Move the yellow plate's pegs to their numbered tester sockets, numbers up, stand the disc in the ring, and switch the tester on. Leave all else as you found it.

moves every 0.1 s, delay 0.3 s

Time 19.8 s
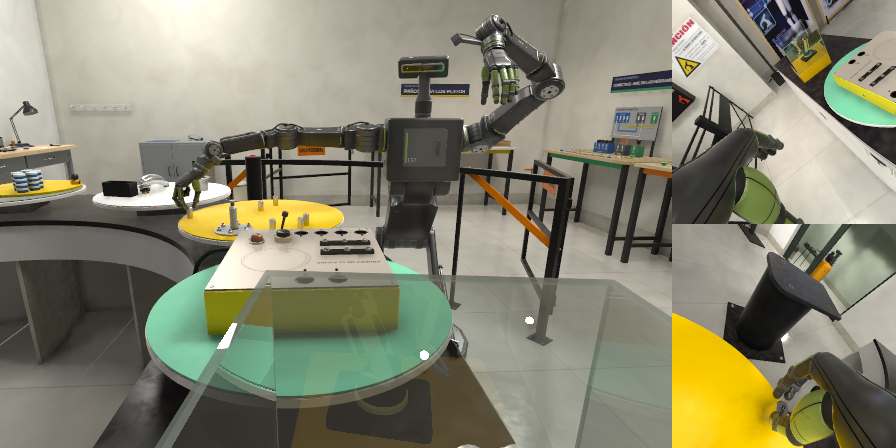C515 R363581603500600500417500444016t515532624i524560625m506567625r490540566l479539560e449522653 L605490537500600500501500600096t515512623i521394624m504394625r487393622l472396602e670475590

R501490500t500506498i499496499r500500497l500500498
R502481500t500508498m500497499l500500497
R508470496t500506498m500497499r500500497e501500508 Le498499499
R517464490t500497501i501502501m500501501r500500502l500500502
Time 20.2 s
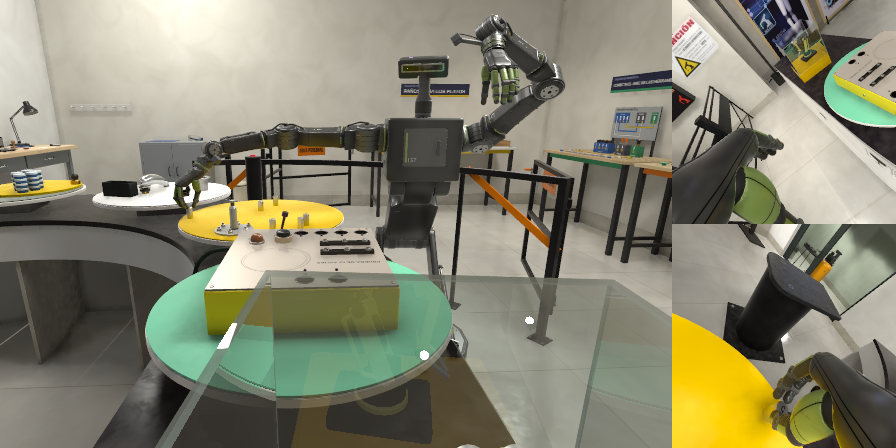C515 R363581603500600500417500444011t515534624i524559625m506562625r490540566l479539559e449522653 L605490537500600500501500600096t515512623i521394624m504394625r487393622l472396602e670475590

R528466481t500493502i501504501m500500501r500500502l500500502
R538473475501499500500
R543477471r500500501l500500501
R543479470500498499500
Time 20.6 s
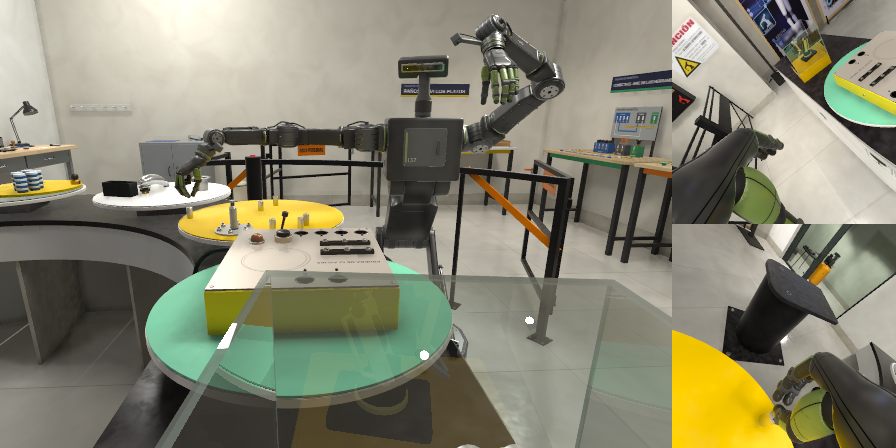C515 R367568600500600500417500444005t515539623i523557625m506561624r490540564l479539558e449521657 L605490537500600500501500600096t515512623i521394624m504394625r487393622l472396602e670475590

R543479470
R543480470500498500500
R543481470
R544483469500498499500
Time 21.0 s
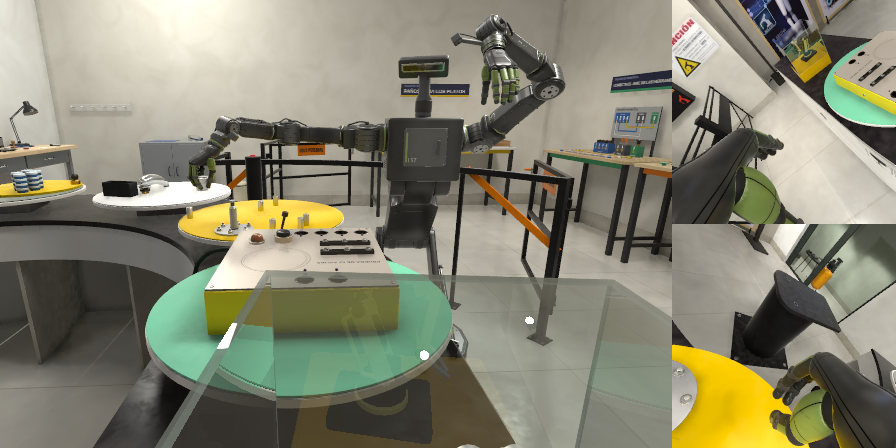C515 R385559587500600500418500442012t515533624i524560626m506560625r490540566l478539559e450519663 L605490537500600500501500600096t515512623i521394624m504394625r487393622l472396602e670475590

R545487468500498499500
R545490469500498500500
R545493469500498500500
R545496469500498499500
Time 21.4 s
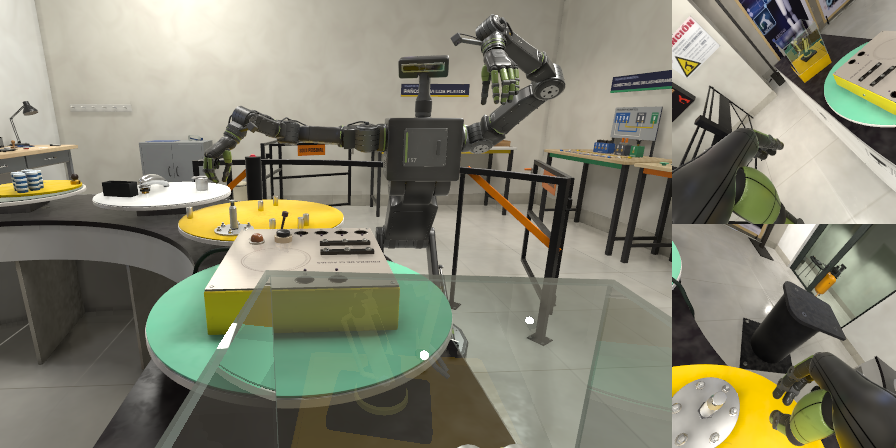C515 R404551574500600500420500440012t515533624i524560626m506560625r490540566l478539559e450518660 L605490537500600500501500600096t515512623i521394624m504394625r487393622l472396602e669475590

R546498468500498499500
R546498468
R546498469500498500500
R545498469500498500500
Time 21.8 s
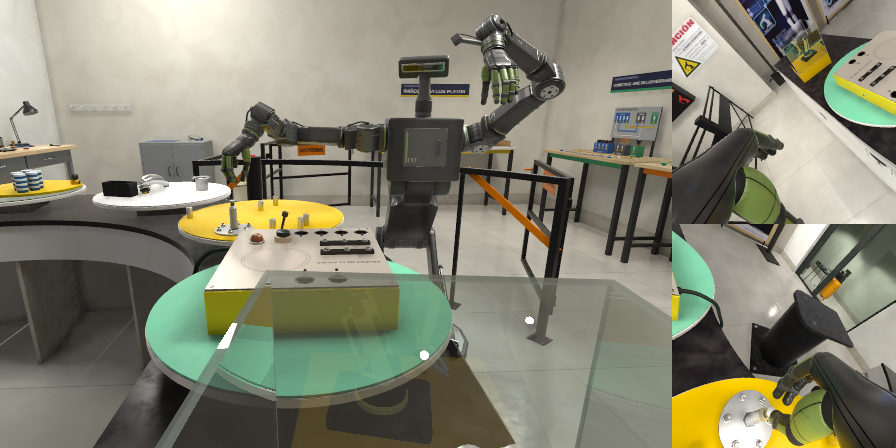C515 R423549560500600500421500438012t515533624i524560626m506560625r490540566l478539559e449519652 L605490537500600500501500600096t515512623i521394624m504394625r487393622l472396602e669475590

R546498469500498500500e504502463 Le499499500
R546498469500498500500
R545497469499498500500
R545499469500498500500
